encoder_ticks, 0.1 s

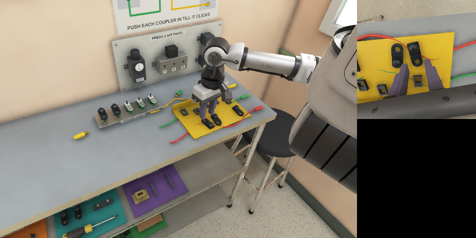R joints 67 75 -98 123 -106 92 38, 634 -24 49, -1 0 -100, -32 95 0, 30. Torso joints 687. Base. Camera 134 255 561, 68 -24 -69, -30 -95 3
2808,2906,937,3443,840,3092,2478,30,687,0,0,2048

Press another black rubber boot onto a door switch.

2809,2894,910,3433,816,3074,2467,30,687,0,0,2048
